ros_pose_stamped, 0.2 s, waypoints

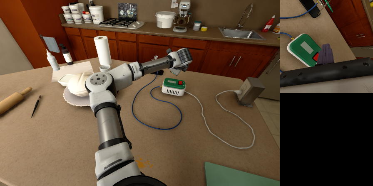R 906 -234 1094, 72 -21 -66, 46 -56 68, 0. Base. Head 0 42. Camera 254 0 1478, 74 0 -67, 0 -100 0
pose: {position: {x: 0.9064, y: -0.2339, z: 1.0935}, orientation: {x: 0.828, y: 0.382, z: 0.311, w: 0.269}}
gripper: {position: 0.0000}
base: {forward: 0.0000, left: 0.0000, turn_left: 0.000}
head: {pan: 0.000, tilt: 0.732}

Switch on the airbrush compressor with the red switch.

pose: {position: {x: 0.8991, y: -0.2510, z: 1.0763}, orientation: {x: 0.787, y: 0.493, z: 0.244, w: 0.278}}
gripper: {position: 0.0045}
base: {forward: 0.0000, left: 0.0001, turn_left: 0.000}
